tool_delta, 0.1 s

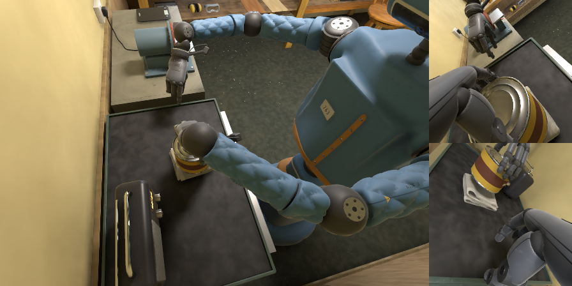R -115 588 596, -10 99 -11, -18 -13 -97, 31, tips 17 14 124, 26 79 125, 6 44 75, -13 40 67. L -38 539 330, 0 100 0, 37 0 -93, 96, tips 20 12 121, 30 -117 118, 6 -116 123, -18 -110 119. Camera 670, 4 84 54, 100 -4 0

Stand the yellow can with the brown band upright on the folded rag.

R500500500t500500500i500501500m500500499r500500499 L500479506500499499500t499462502i502514506m500527504r494507502
